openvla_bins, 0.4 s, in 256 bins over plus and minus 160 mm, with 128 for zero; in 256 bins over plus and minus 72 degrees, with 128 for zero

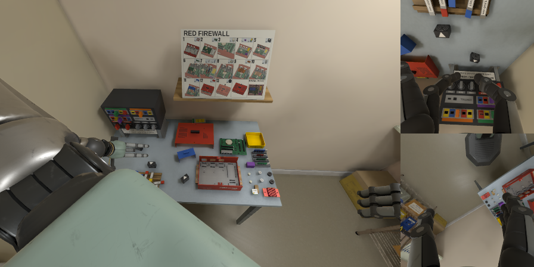R 410 176 279, 0 65 76, -83 -43 36, 126, tips 0 -75 145, 23 74 147, 0 74 147, -23 74 147. L -366 82 736, 4 13 99, -100 -5 4, 25, tips 0 23 145, 23 -103 129, 0 -20 147, -23 -102 129. Base. Camera 1656, 0 -64 -76

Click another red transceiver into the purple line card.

128 128 128 128 128 128 255 128 128 128 128 128 128 128 128 128 128 128 128 118 197 111 126 124 123 52 128 128 128 128 128 128 128 128 128 128 128 128 128 128 128
